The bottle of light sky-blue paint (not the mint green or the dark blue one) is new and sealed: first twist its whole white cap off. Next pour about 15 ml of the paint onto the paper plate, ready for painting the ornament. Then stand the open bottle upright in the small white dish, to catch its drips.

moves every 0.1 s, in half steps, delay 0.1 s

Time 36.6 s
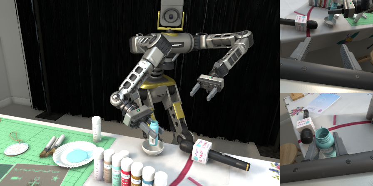C520 R521600416572535439435500424031e522529480 L569582470439542433426500567070e647525553

R500530500
R500520500
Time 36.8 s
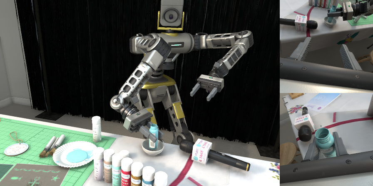C520 R521603416572535439435500424031e522532480 L569582470439542433426500567070e647525553

R500512500
R500504500
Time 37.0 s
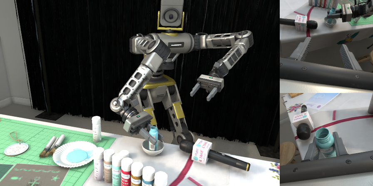C520 R521605416572535439435500424031e521534479 L569582470439542433426500567070e647525553

hold
hold
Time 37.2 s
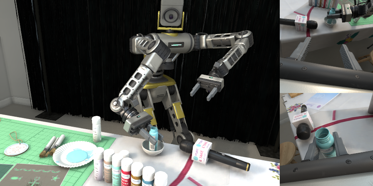C520 R521605416572534439435500424031e521534479 L569581470439542433426500567070e647525553

R500504500500500500535
hold
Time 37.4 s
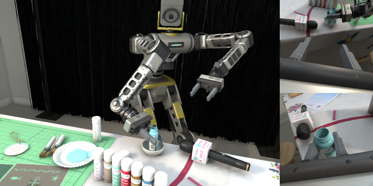C520 R521605416572534439435500424033e521534479 L569582470439542433426500567070e647525553

hold
hold
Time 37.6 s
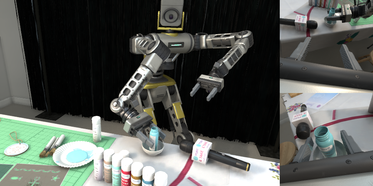C520 R521606416572534439435500424066e521534479 L569582470439542433426500567070e647525553

R496496505
R488490511
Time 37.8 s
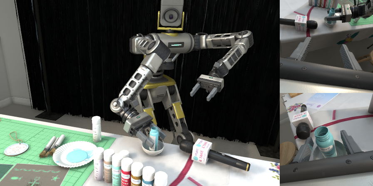C520 R521606416572534439435500424066e521534479 L569582470439542433426500567070e647525553

R475482520
R461474532
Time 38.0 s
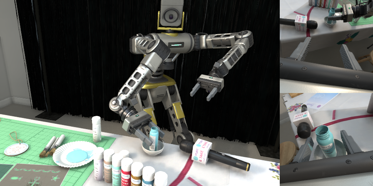C520 R519604418572534439435500424066e521534479 L569582470439542433426500567070e647525553

R454466538505500504500
R458460536511500512500
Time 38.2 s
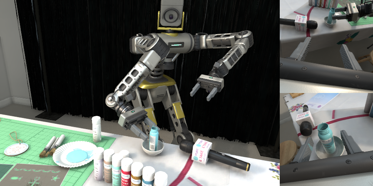C520 R513600423571536440435500424066e520530479 L569582470439542433426500567070e647525553

R467458531518498522524
R472458524526498532500
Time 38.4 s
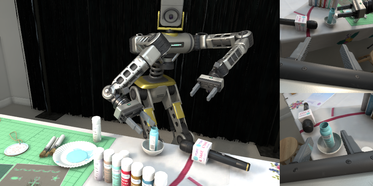C520 R510597426569543441435500424066e521527480 L569582470439542433426500567070e647525553

R475456520530500534500e542450528
R476456519530500534500e541454530
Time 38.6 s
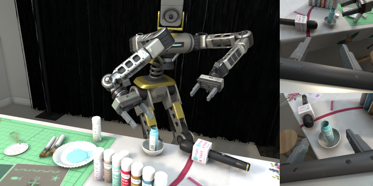C520 R507592428563557447436500423090e525522482 L569582470439542433426500567070e647525553

R482464517525500530500
R488474511517500523500
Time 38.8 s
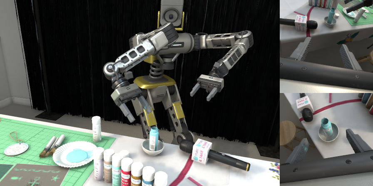C520 R504587430555570454435500424090e530517485 L569582470439542433426500567070e647525553

R491486505509500513500
R496494502
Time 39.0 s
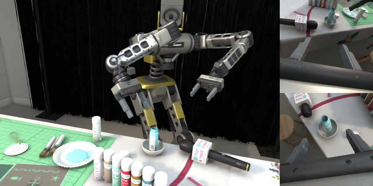C520 R503585431549576458435500424090e533515488 L569582470439542433426500567070e647525553

R500500500
hold
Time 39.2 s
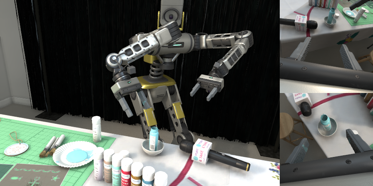C520 R503584432549577458435500424090e533514488 L569582470439542433426500567070e647525553

hold
hold
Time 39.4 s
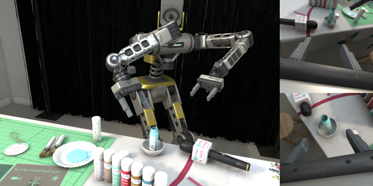C520 R503584431549577458435500424090e533514488 L569582470439542433426500567070e647525553

hold
hold
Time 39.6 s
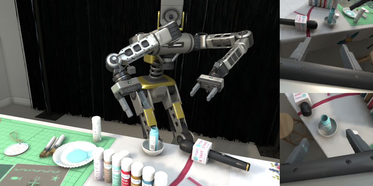C520 R503584431549577458435500424090e533514488 L569582470439542433426500567070e647525553

hold
hold
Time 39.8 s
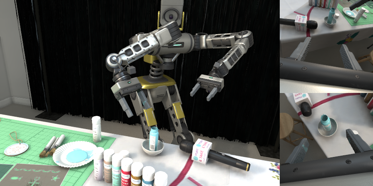C520 R503584431549577458435500424090e533514488 L569582470439542433426500567070e647525553

hold
hold
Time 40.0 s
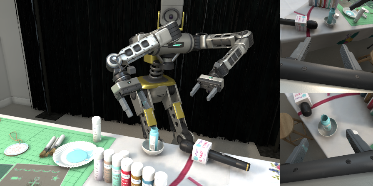C520 R503584431549577458435500424090e533514488 L569582470439542433426500567070e647525553

hold
hold
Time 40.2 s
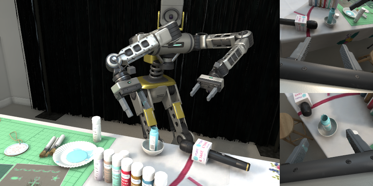C520 R503584431549577458435500424090e533514488 L569582470439542433426500567070e647525553

hold
hold
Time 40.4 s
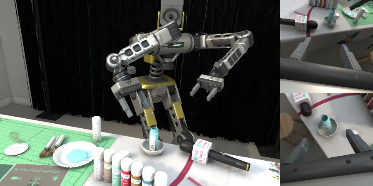C520 R503584431549577458435500424090e533514488 L569582470439542433426500567070e647525553

hold
hold
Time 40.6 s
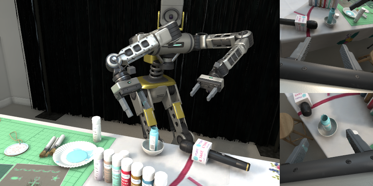C520 R503584431549577458435500424090e533514488 L569582470439542433426500567070e647525553

done
